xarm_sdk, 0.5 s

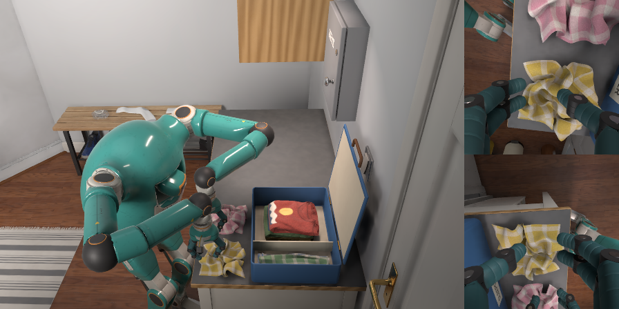R 402 -169 138, -2 7 -100, -90 -43 -1, 36, tips 0 -27 145, 12 26 146, -12 26 146. L 334 -40 100, 2 -2 -100, 85 53 1, 36, tips 0 27 145, 12 -26 147, -12 -26 147. Base. Camera 940 -883 1187, -41 69 -59, 88 48 -4
right.set_servo_cartesian([402.1, -169.3, 137.6, -179.6, 4.0, -64.8])
right.set_gripper_position(240)
right.move_thumb(0.0, -26.9, 145.3)
right.move_index(11.5, 25.7, 146.2)
right.move_middle(-11.5, 25.9, 146.5)
left.set_servo_cartesian([333.9, -40.4, 100.2, 179.5, 1.3, 121.7])
left.set_gripper_position(241)
left.move_thumb(0.0, 26.9, 145.4)
left.move_index(11.5, -26.1, 146.8)
left.move_middle(-11.5, -25.9, 146.6)
base.move(0.0, 0.0, 0.0)

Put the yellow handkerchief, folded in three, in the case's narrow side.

right.set_servo_cartesian([402.0, -169.2, 137.7, -179.6, 4.0, -64.8])
right.move_thumb(0.0, -27.0, 145.2)
right.move_index(11.5, 25.8, 146.1)
right.move_middle(-11.5, 26.0, 146.4)
left.set_servo_cartesian([329.7, -44.5, 46.5, 179.4, -0.2, 134.7])
left.move_thumb(0.0, 27.0, 145.3)
left.move_index(11.5, -26.2, 146.8)
left.move_middle(-11.5, -26.0, 146.5)
base.move(0.2, 0.2, 0.0)
